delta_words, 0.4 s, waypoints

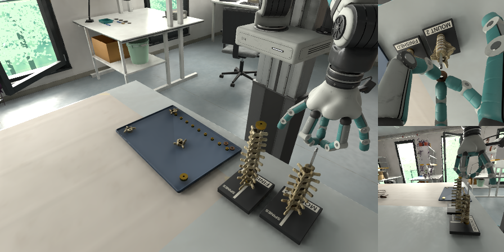R 292 363 432, 0 100 0, -48 0 -88, 13, tips 0 -14 132, 90 -29 145, 9 12 133, -8 12 132, -89 -29 145. Base. Camera 626, -1 59 81, 100 2 0

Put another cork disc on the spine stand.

R right 2 down 16 ccw 13 close 13t500503497i500500500m498498497r503497498l499500500 B500500500
